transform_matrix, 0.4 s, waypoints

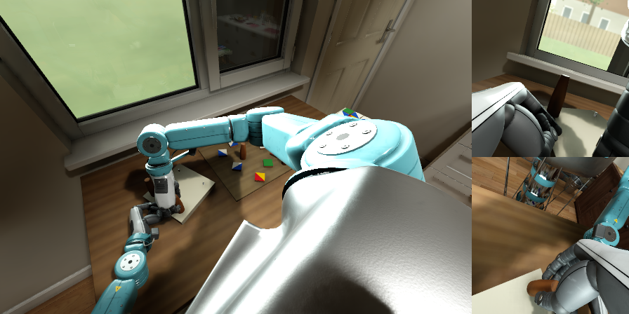R 419 -221 865, 15 -25 -96, -51 81 -29, 19, tips 15 29 124, 21 63 125, 4 64 125. L 496 -200 810, 12 -88 -46, -99 -5 -16, 0, tips 21 -43 81, 18 -43 123, 6 -43 74. Base. Head -57 47. Camera 102 -67 1383, 37 -58 -73, -84 -54 0
right matrix: -0.849 -0.506 0.154 0.419 -0.529 0.811 -0.251 -0.221 0.002 -0.294 -0.956 0.865; gripper: 0.019; thumb: 0.015 0.029 0.124; index: 0.021 0.063 0.125; middle: 0.004 0.064 0.125
left matrix: -0.115 -0.986 0.118 0.496 -0.470 -0.051 -0.881 -0.200 0.875 -0.157 -0.458 0.810; gripper: 0.000; thumb: 0.021 -0.043 0.081; index: 0.018 -0.043 0.123; middle: 0.006 -0.043 0.074
base: 0.000 0.000 0.000
head: -1.003 0.813

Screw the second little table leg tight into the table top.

right matrix: -0.938 0.330 -0.106 0.420 0.347 0.897 -0.275 -0.220 0.004 -0.295 -0.956 0.863; gripper: 0.004; thumb: 0.016 0.046 0.119; index: 0.021 0.053 0.121; middle: 0.004 0.059 0.123
left matrix: -0.108 -0.986 0.125 0.498 -0.488 -0.057 -0.871 -0.196 0.866 -0.155 -0.475 0.800; thumb: 0.022 -0.045 0.081; index: 0.010 -0.062 0.127
